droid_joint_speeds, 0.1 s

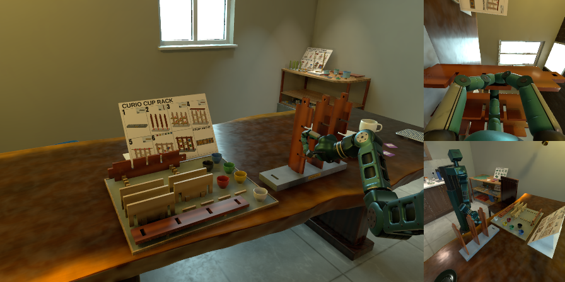R joints 57 39 85 43 -87 -8, 569 -455 190, 93 -37 -2, -17 -45 88, 3, tips 0 -6 147, 6 3 148, -15 9 152. Torso joints 528. Base. Camera 165 546 605, 61 -69 -39, -75 -67 2

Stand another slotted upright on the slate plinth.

[0.00, -0.03, -0.01, 0.00, 0.03, -0.03, 0.84, 0.000, 0.000, 0.000, 0.000, 0.000, 0.000, 0.000, 0.000, 0.000, 0.000, 0.000, 0.000, 0.00]
